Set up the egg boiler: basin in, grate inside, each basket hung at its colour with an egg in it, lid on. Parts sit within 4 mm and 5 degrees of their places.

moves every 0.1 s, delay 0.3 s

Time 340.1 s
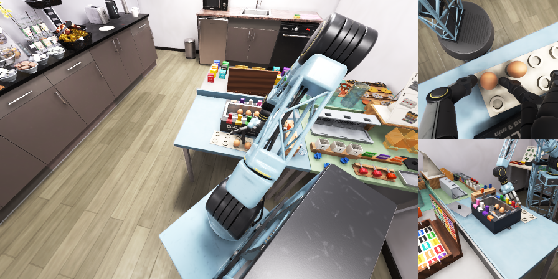C551 R562694400469590469425497566046t500464676i530624657m500533678r470624657e576539353

Rt500504500m500496500
Rt500500501m500500501
Rt500502499i500499501m500496499r500499501
Rt500505498i500495504m500491497r500495504
Rt500508497i500493506m500488496r500493506
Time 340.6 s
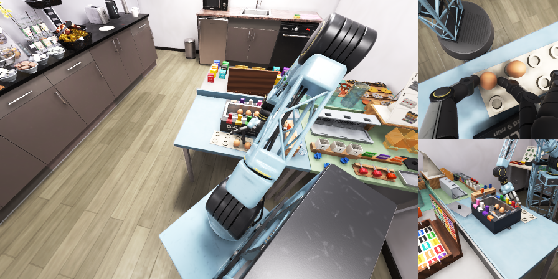C551 R562694400469590469425497566036t500470676i530624657m500529678r470624657e576539353

Rt500507498i500492506r500493506
Rt500508498i500492506m500489497r500492506
Ri500492506r500492506
Ri500492505r500492506
Ri500492505r500492505
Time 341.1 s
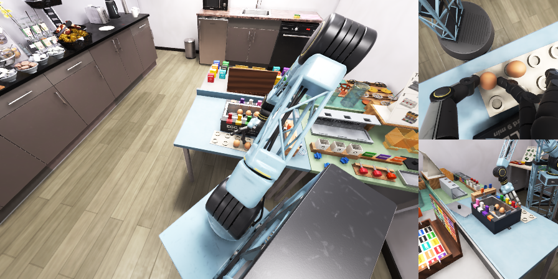C551 R562694400469590469425497566034t500471675i530616664m500528677r470617664e576539353

Ri500492505r500492505
Ri500492505r500496503
Ri500492504r500495503
R500498500i500491504r500497502
R500490500i500493504r500502499
